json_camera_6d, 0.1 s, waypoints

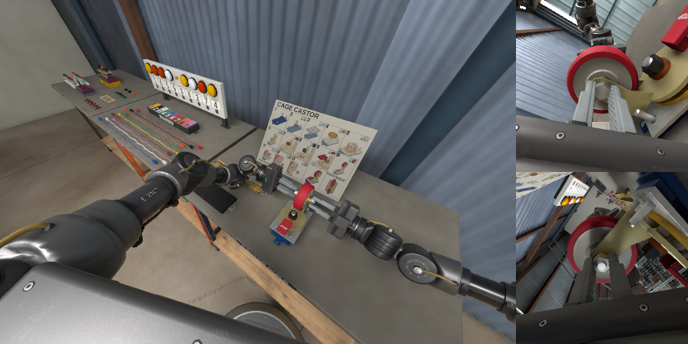R 190 103 578, -78 -46 43, -38 89 25, 18. L 128 68 613, 78 44 -44, -17 83 54, 18. Base. Camera 597, 0 -70 -72
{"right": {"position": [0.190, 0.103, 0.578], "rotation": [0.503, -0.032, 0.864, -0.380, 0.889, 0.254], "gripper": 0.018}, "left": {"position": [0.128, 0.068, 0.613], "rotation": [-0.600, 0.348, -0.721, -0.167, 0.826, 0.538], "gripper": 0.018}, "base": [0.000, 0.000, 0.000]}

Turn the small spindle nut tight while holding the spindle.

{"right": {"position": [0.190, 0.102, 0.579], "rotation": [0.504, -0.031, 0.863, -0.381, 0.889, 0.255], "gripper": 0.009}, "left": {"position": [0.128, 0.068, 0.614], "rotation": [-0.599, 0.347, -0.722, -0.172, 0.825, 0.538], "gripper": 0.009}, "base": [0.000, 0.000, 0.001]}
